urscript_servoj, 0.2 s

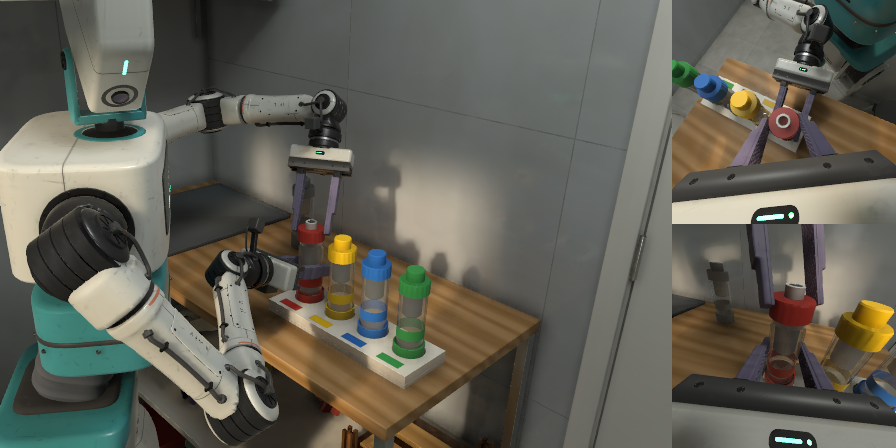R joints 36 4 -82 108 -21 -62 -120, 425 210 946, 73 61 -31, 64 -77 0, 51. L joints 90 59 -81 97 -58 90 -73, 417 206 1036, -22 -48 -85, -92 40 1, 56. Torso joints 385. Camera 187 -981 1547, 21 90 -38, 98 -22 4
servoj([0.6360, 0.0638, -1.4382, 1.8765, -0.3651, -1.0762, -2.0880]) # right
rq_move(154) # right
servoj([1.5690, 1.0274, -1.4213, 1.6868, -1.0147, 1.5734, -1.2823]) # left
rq_move(144) # left
set_torso([0.385])

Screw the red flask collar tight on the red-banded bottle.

servoj([0.6354, 0.0648, -1.4372, 1.8768, -0.3659, -1.0762, -2.0868]) # right
rq_move(178) # right
servoj([1.5653, 0.9790, -1.4184, 1.6379, -1.0142, 1.6313, -1.3693]) # left
rq_move(167) # left
